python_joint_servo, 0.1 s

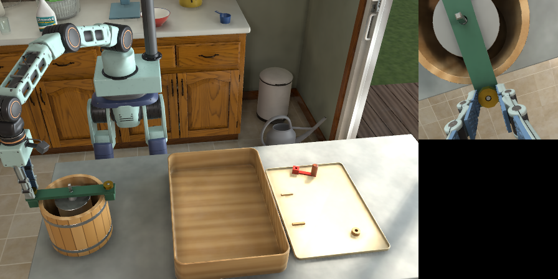R joints 26 62 14 40 -13 79 -103, 670 -246 218, 0 -1 -100, 100 -5 0, 28. Torso joints 439. Base. Camera 1633 152 1092, -79 11 -61, 14 99 0
arm.servo_j([0.447, 1.088, 0.245, 0.690, -0.225, 1.375, -1.805])
arm.gripper.move(0.028)
torso.move(0.439)
base.move(0.000, 0.000, 0.000)

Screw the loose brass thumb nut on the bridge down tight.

arm.servo_j([0.421, 1.081, 0.168, 0.694, -0.157, 1.371, -1.346])
arm.gripper.move(0.020)
